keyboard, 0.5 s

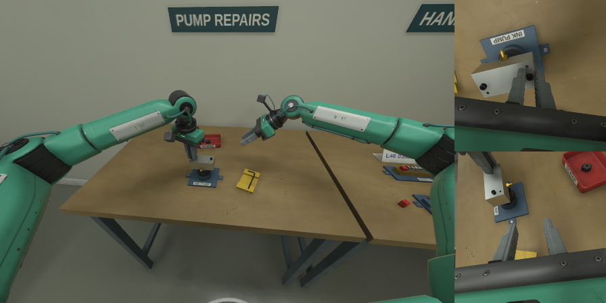R 69 342 510, -74 67 8, 17 7 98, 38. L -138 384 457, 0 100 0, -87 0 50, 15. Camera 1322, 0 62 78, 100 0 0

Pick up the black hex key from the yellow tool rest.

R> d46 f31 s69 k28 e34 l3 x26 L> q64 x1
